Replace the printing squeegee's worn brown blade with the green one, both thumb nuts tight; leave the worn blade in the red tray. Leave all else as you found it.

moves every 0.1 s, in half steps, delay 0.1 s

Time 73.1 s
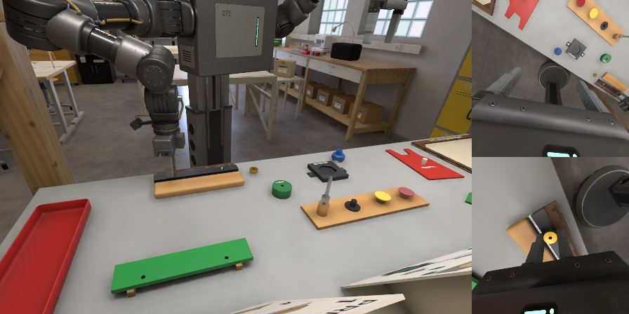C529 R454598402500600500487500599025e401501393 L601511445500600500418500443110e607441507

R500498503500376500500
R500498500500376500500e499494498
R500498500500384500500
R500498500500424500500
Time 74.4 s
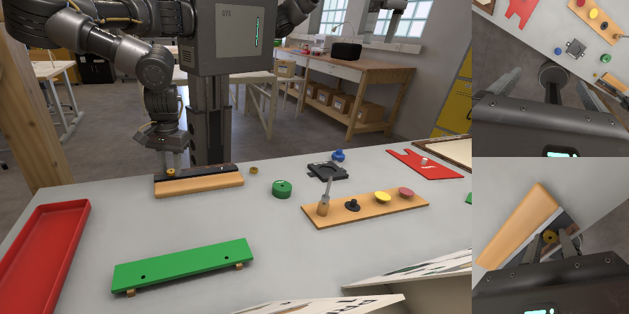C529 R454597402500600500403500526034e401500393 L601511445500600500418500443110e607441507

R500500500500568500500
R500500500500606500500
R500500500500622500500e502500499
R500500500500622500500
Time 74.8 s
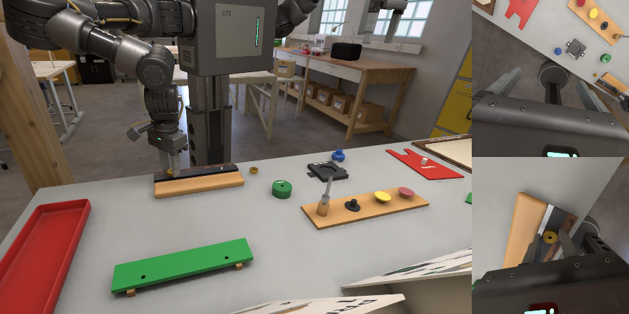C529 R454597402500600500428500569034e401500393 L601511445500600500418500443110e607441507

R500498500500622500500
R500498500500624500500e497500500
R500500500500624500500
R500500500500624500500
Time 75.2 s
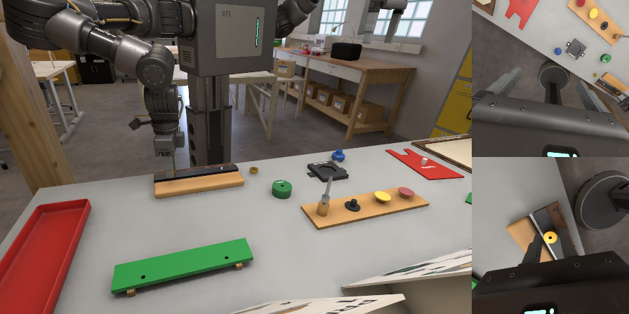C529 R454597402500600500502500600034e401500393 L601511445500600500418500443110e607441507

R500500500500622500500e500500500
R501500502500622500500
R501500502500622500500
R500500500500622500500e500498500
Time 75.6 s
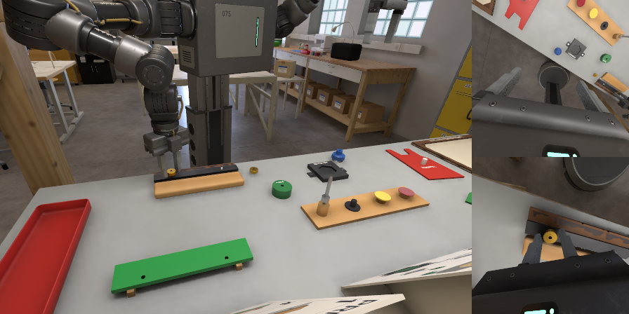C529 R454597402500600500576500565034e401501393 L601511445500600500418500443110e607441507

R500500500500624500500
R500498500500624500500
R498500501498622501500
R500500500498622501500e503500497
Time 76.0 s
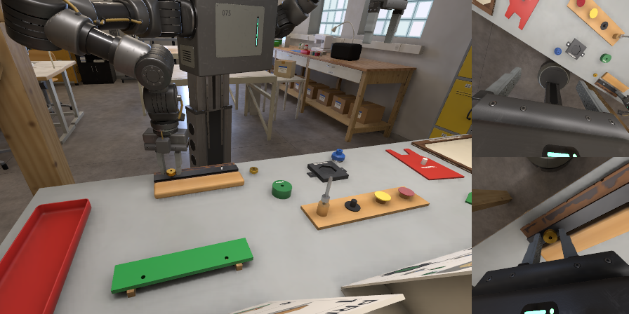C529 R454597402500600500599500488034e401501393 L601511445500600500418500443110e607441507

R501500502500624500500
R500498500500622500500
R500500500500622500500e502498499
R500500500500624500500
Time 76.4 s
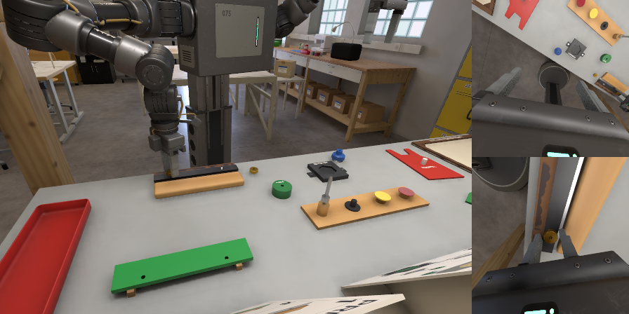C529 R454597402500600500558500418034e401501393 L601511445500600500418500443110e607441507

R500500500500624500500
R500500500500622500500
R500500500500624500500e502498499
R500500500500598500500
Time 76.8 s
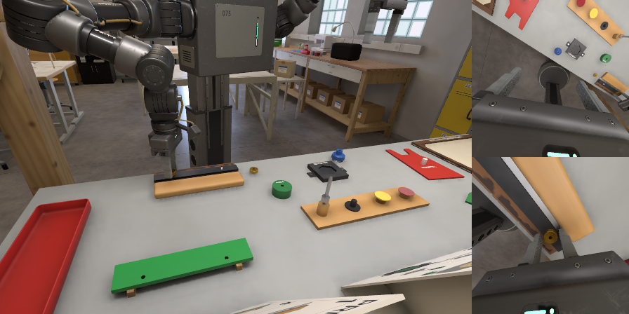C529 R454597402500600500478500402034e401501393 L601511445500600500418500443110e607441507

R501498502500554500500
hold
R500500500500502500500
R500500500500500500466
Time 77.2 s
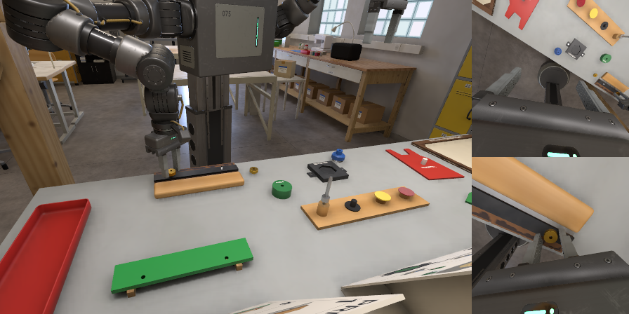C529 R454597402500600500446500416034e401501393 L601511445500600500418500443110e607441507

hold
hold
hold
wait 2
R500500500500474500500
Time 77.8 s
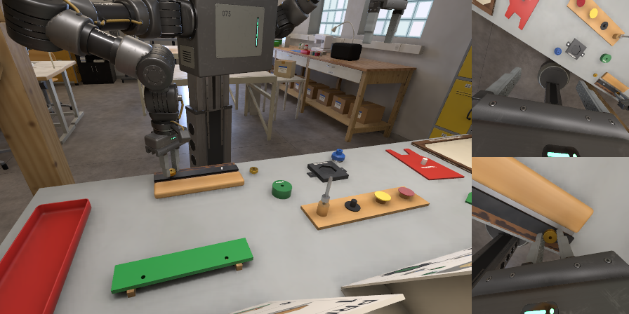C529 R454597402500600500446500416026e401501393 L601511445500600500418500443110e607441507

R500500500500430500500
R500500500500394500500
R500500500500380500500e499494498
R500500500500378500500
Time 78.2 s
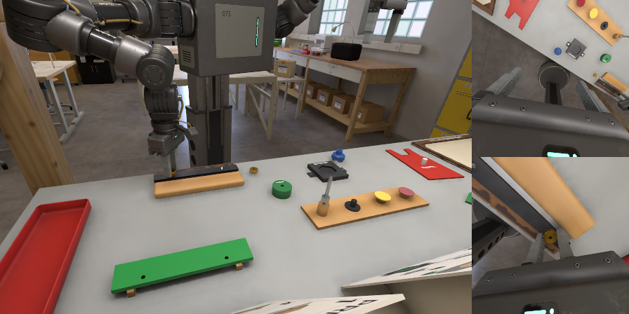C529 R454597402500600500483500402026e401501393 L601511445500600500418500443110e607441507

R500500500500378500500
R500500500500378500500
R500500500500376500500
R500500500500376500500e503496500
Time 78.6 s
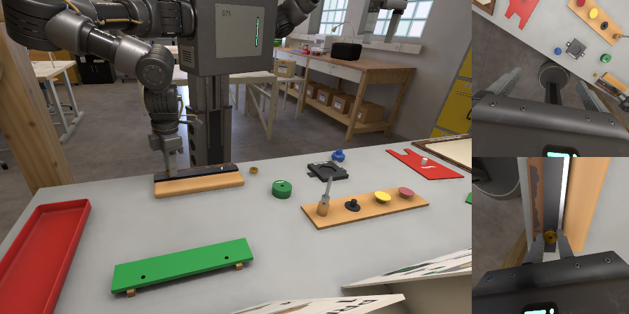C529 R454597402500600500561500421026e401501393 L601511445500600500418500443110e607441507

R500500500500376500500
R500498500500376500500
R500498500500378500500
R500498500500378500500e503496500
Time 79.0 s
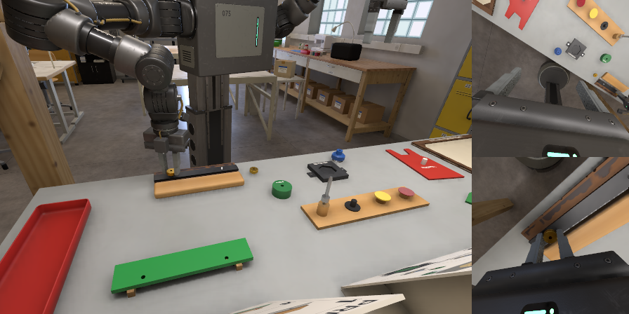C529 R454597402500600500600500493026e401501393 L601511445500600500418500443110e607441507

R500498500500378500500
R500498500500376500500
R500498500500376500500e502494499
R500498500500376500500
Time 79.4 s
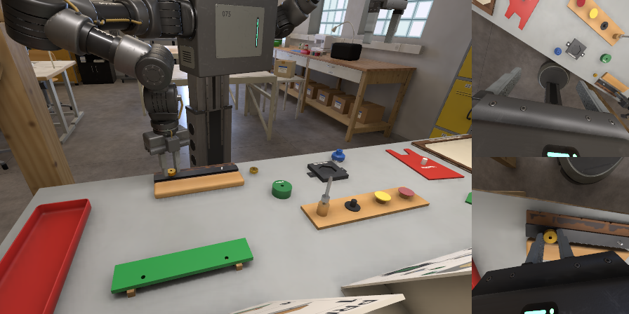C529 R454597402500600500573500569026e401501393 L601511445500600500418500443110e607441507

R500498500500376500500
R498498501500378500500
R498498501500378500500
R498498501500378500500e503494500
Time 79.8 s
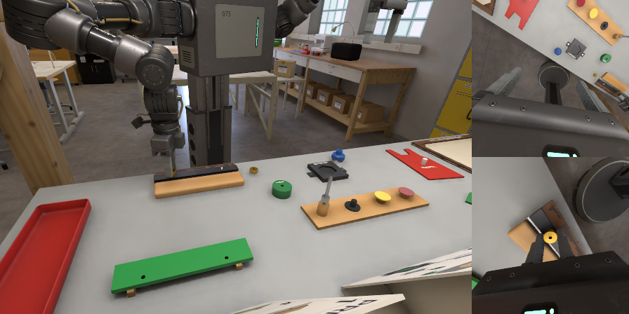C529 R454597402500600500497500600026e401500393 L601511445500600500418500443110e607441507

R501498502500376500500
R501498502500376500500
R500498500500376500500
R500498500500402500500
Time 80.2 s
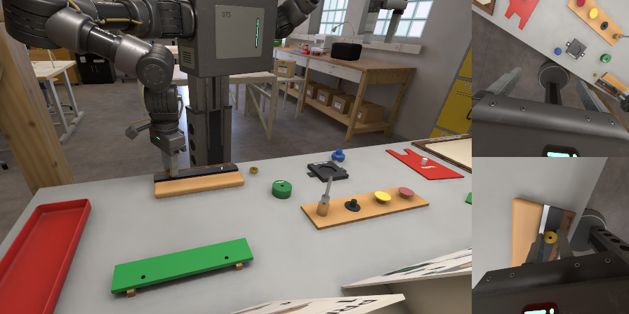C529 R454597402500600500424500565026e401500393 L601511445500600500418500443110e606441507

R500498500500446500500e502494499
hold
hold
hold
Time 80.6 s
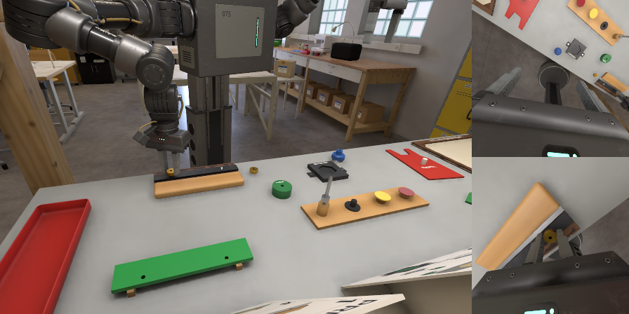C529 R454597402500600500403500526026e402499392 L601511445500600500418500443110e607441507

R500498500500500500514
R500498500500500500508
hold
hold
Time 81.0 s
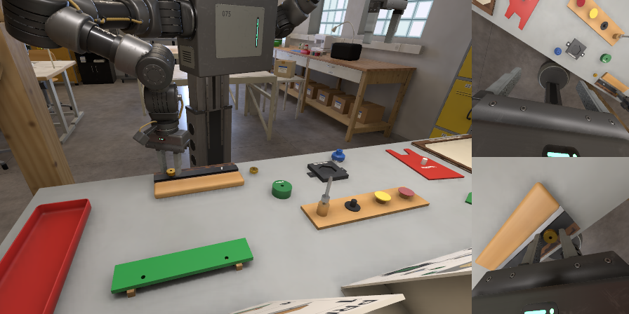C529 R454597402500600500403500526040e402499393 L601511445500600500418500443110e607441507

R498500501500508500500
R498500501500548500500
R500500500500590500500
R501500502500616500500
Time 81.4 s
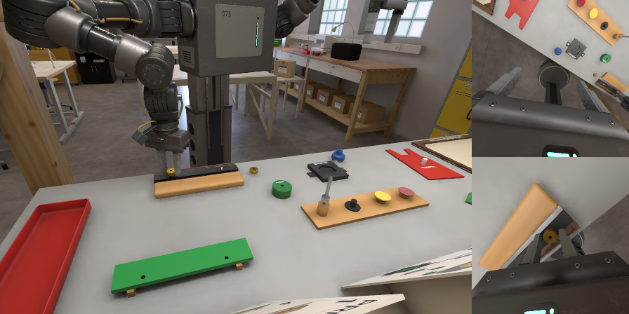C529 R454597402500600500407500536034e401500393 L601511445500600500418500443110e607441507

R501500502500622500500e502498499
R500500500498622501500
R500500500498624501500
R500500500500622500500
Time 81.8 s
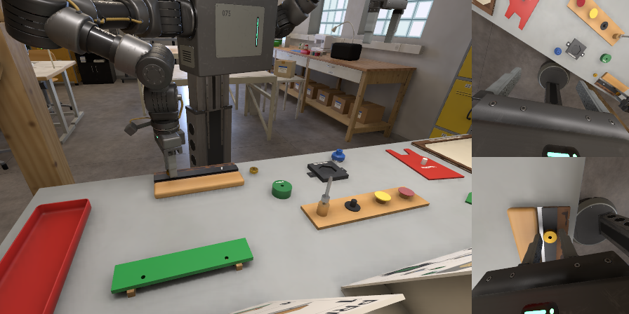C529 R454597402500600500462500592034e401500393 L601511445500600500418500443110e607441507

R500500500500624500500e497500500
R500500500500622500500
R501500502500622500500
R500500500500624500500e500498500
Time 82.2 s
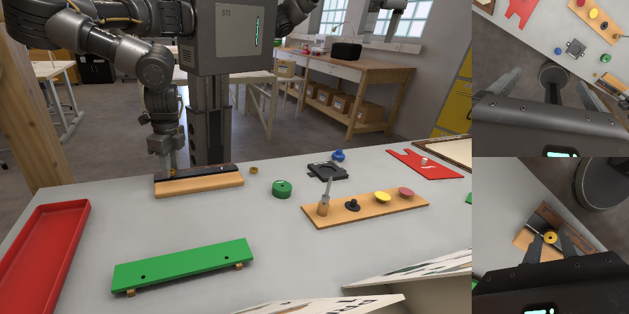C529 R454597402500600500542500591034e401500393 L601511445500600500418500443110e607441507

R500500500500624500500
R500498500498624501500
R498498501498624501500
R501500502500622500500
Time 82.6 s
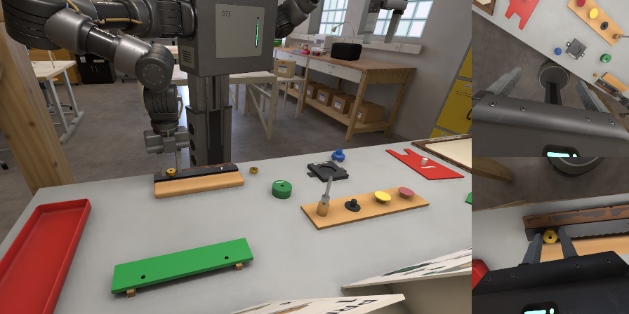C529 R454597402500600500596500529034e401500393 L601511445500600500418500443110e607441507

R500500500500622500500e500500500
R500500500500624500500
R500500500500622500500
R501500502500622500500e502498499
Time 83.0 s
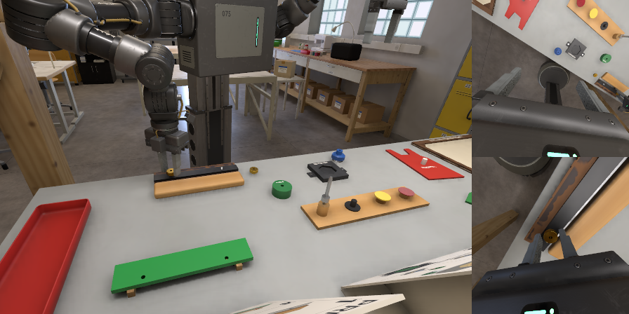C529 R454597402500600500585500448034e401501393 L601511445500600500418500443110e607441507

R500500500500622500500
R500500500500624500500
R500500500500624500500
R500500500500622500500e502498499
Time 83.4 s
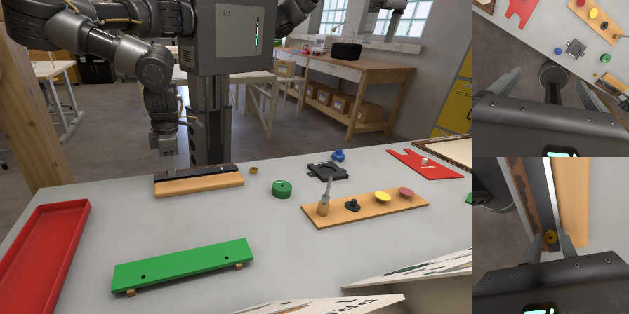C529 R454597402500600500519500402034e400501393 L601511445500600500418500443110e607441507

R500500500500614500500
R500498500500576500500
R501498502500534500500
hold
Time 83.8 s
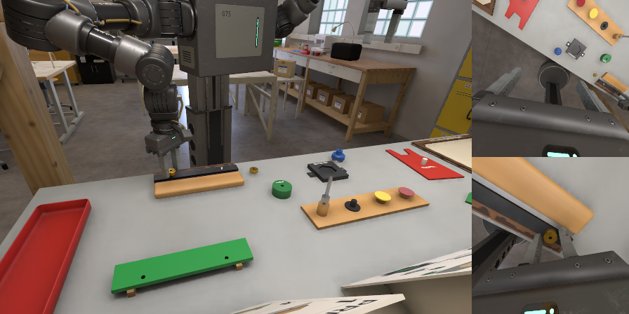C529 R454597402500600500449500414034e401501393 L601511445500600500418500443110e607441507

R500500500500500500466
hold
hold
hold
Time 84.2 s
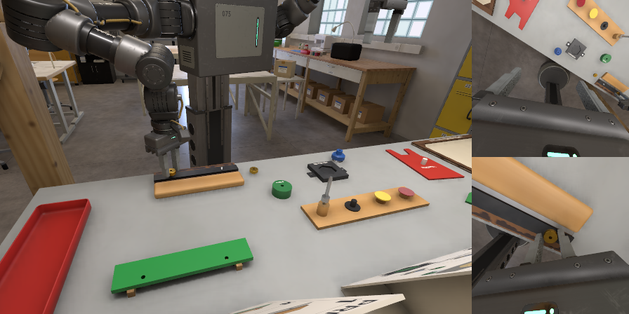C529 R454597402500600500446500416026e401501393 L601511445500600500418500443110e607441507

R498500501500492500500
R498500501500454500500
R498500501500410500500
R498500501500384500500e502494499
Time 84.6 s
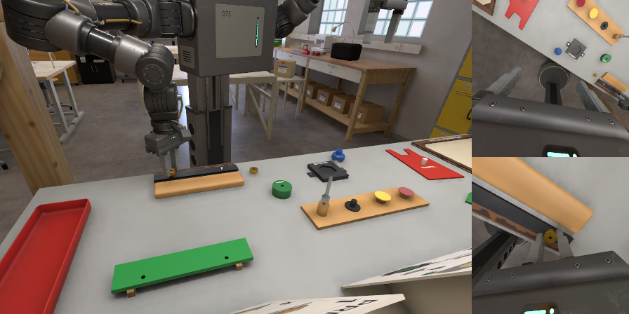C529 R454597402500600500456500410025e400501393 L601511445500600500418500443110e607441507

R500500500500378500500
R500500500500376500500
R500500500500376500500
R500500500500378500500
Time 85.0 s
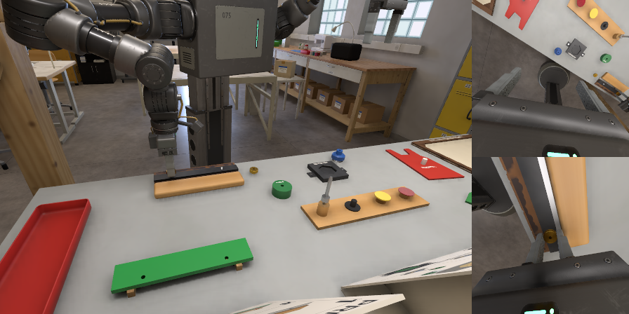C529 R454597402500600500534500406025e400501393 L601511445500600500418500443110e606442507

R500500500500378500500
R500500500500376500500e504490499
R500500500500376500500
R500500500500378500500
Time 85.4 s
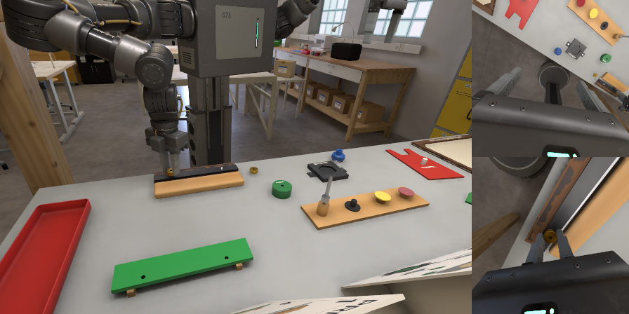C529 R454597402500600500593500462025e400501393 L601511445500600500418500443110e606441507

R500500500500376500500
R500500500500376500500
R500500500500376500500e503494497
R500500500500376500500
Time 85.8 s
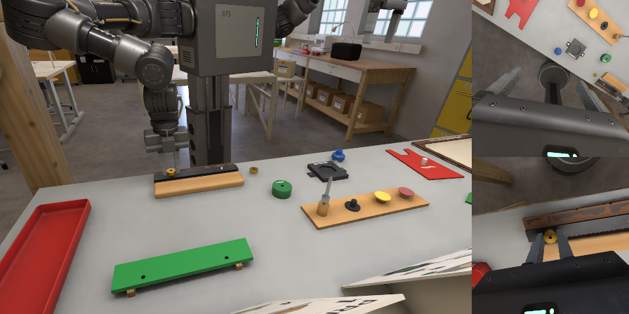C529 R454597402500600500590500543025e401501393 L601511445500600500418500443110e607441507

R500500500500376500500
R500500500500376500500
R501500502500376500500
R501500502500378500500e500498497
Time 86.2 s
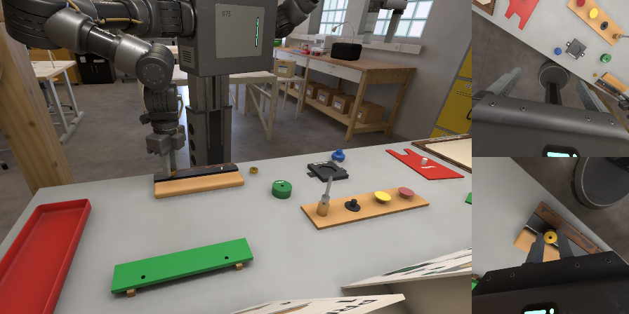C529 R454597402500600500528500596025e401500393 L601511445500600500418500443110e607441507

R501500502500378500500
R501500502500376500500
R501500502500378500500e500496497
R500500500500378500500
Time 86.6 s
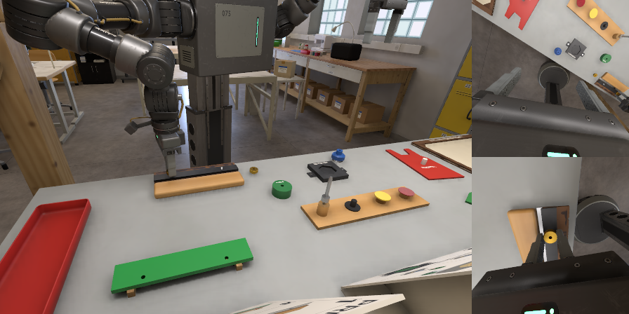C529 R454597402499600500448500585025e401500393 L601511445500600500418500443110e607441507

R500500500500384500500
R500500500500424500500
R501500502500466500500
hold
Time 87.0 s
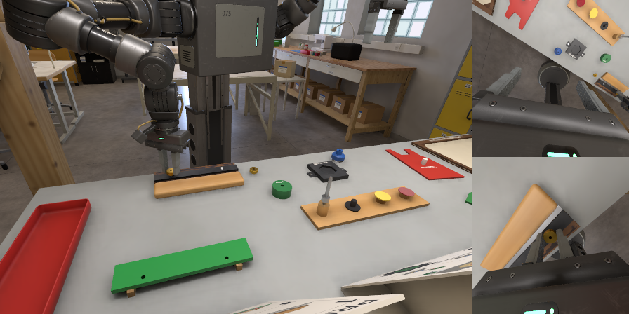C529 R454597402500600500404500529025e401500393 L601511445500600500418500443110e607441507

hold
hold
R500500500502500499514
R500500500502500499509
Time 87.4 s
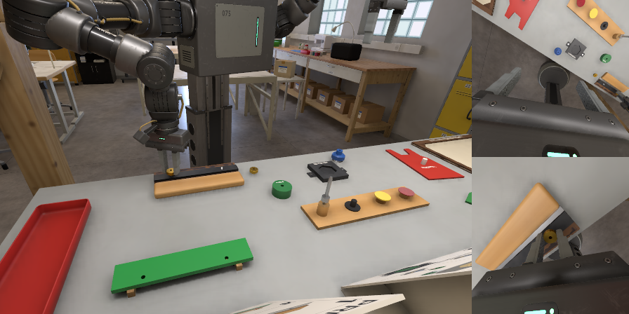C529 R454597402500600500403500525025e402500393 L601511445500600500418500443110e607441507

hold
hold
hold
hold
R501498502500526500500
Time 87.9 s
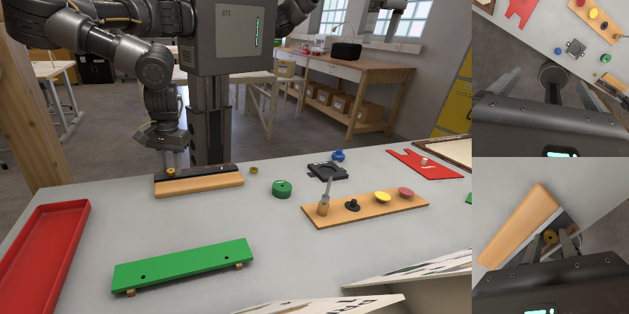C529 R454597402500600500403500525034e401500393 L601511445500600500418500443110e607441507

R501498502500570500500e503494497
R498500501500606500500
R500500500500620500500
R498500501500624500500
